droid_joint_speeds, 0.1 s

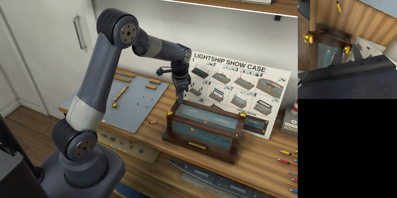R joints 19 43 80 0 58 -146, 525 -161 140, -1 0 -100, 80 60 -1, 33. Torso joints 575. Base. Camera -259 -485 877, 64 40 -66, 48 -88 -6

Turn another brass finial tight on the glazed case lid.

[0.02, 0.00, 0.00, 0.05, 0.00, -0.58, 1.00, 0.000, 0.000, 0.000, 0.00]
